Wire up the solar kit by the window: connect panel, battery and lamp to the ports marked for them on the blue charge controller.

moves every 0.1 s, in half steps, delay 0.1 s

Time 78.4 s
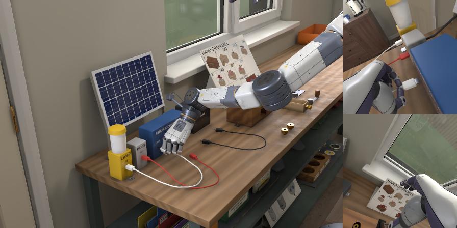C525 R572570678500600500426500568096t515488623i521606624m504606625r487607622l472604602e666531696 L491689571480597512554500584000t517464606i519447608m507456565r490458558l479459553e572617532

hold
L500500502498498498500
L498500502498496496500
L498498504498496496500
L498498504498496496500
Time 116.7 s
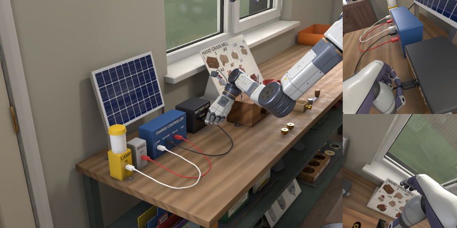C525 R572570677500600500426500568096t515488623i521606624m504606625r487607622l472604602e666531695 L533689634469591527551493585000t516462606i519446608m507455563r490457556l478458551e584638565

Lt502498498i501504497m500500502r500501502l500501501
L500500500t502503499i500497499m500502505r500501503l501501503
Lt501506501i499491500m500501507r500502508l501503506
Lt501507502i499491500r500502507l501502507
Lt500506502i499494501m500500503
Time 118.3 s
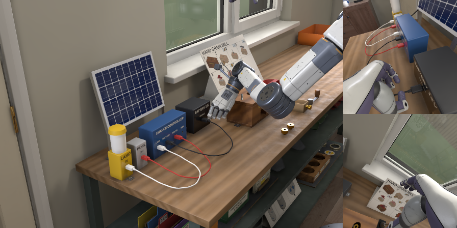C525 R572570678500600500426500568096t515488623i521606624m504606625r487607622l472604602e666531696 L538677628469591527552492585017t516476607i517430608m507457575r490460566l479461559e582636556

L531442451t499508500i499492500
L526454459
L521458468500500500500t500501499e460450462
L521458468e430408461
L520456462e426392461
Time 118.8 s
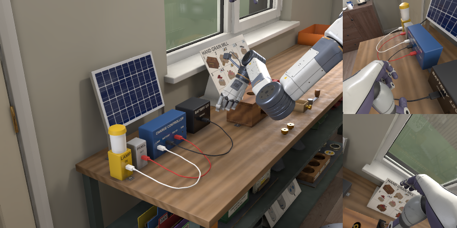C525 R572570678500600500426500568096t515488623i521606624m504606625r487607622l472604602e666531696 L544665618468591527552492585029t516484607i516423608m507457575r490460566l479461559e579632547

L519466466e451416471
L514474475e470442481
L509484487e485468489
hold
hold
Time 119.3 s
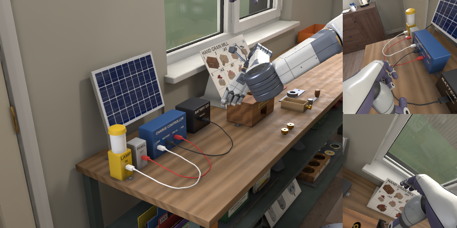C525 R572570678500600500426500568096t515488623i521606624m504606625r487607622l472604602e666531695 L548658612469591527552492585029t516484607i516423608m507457575r490460566l479461559e567613540

hold
hold
hold
hold
hold
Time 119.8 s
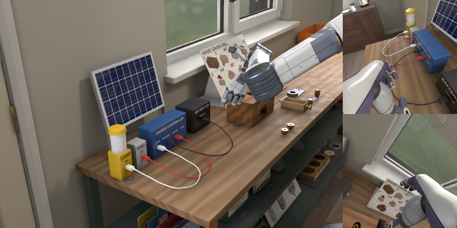C525 R572570678500600500426500568096t515488623i521606624m504606625r487607622l472604602e666531695 L548658612469591527552492585029t516484607i516423608m507457575r490460566l479461559e567613540

hold
hold
hold
hold
hold
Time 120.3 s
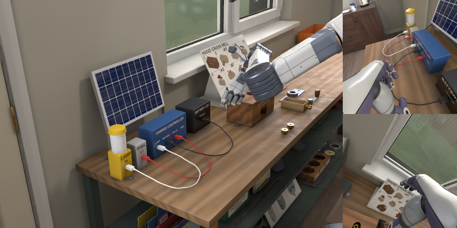C525 R572570678500600500426500568096t515488623i521606624m504606625r487607622l472604602e666531695 L548658612469591527552492585029t516484607i516423608m507457575r490460566l479461559e567613540

done
